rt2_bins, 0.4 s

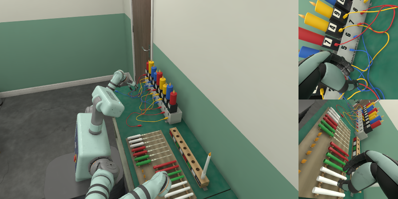R 380 -332 177, 17 -9 -98, 43 90 0, 21, tips 13 22 104, 20 56 105, 6 56 105. L 466 610 123, 18 25 -95, -91 41 -6, 20, tips 13 -23 104, 20 -56 106, 5 -56 105. Base. Camera 150 -776 1076, 25 76 -60, 95 -32 0

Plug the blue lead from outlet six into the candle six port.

0 128 128 128 128 128 128 188 128 128 128 128 128 128 128 128 128 103 163 119 122 128 182 190 128 128 128 128 128 128 128 128 128 128 128 128
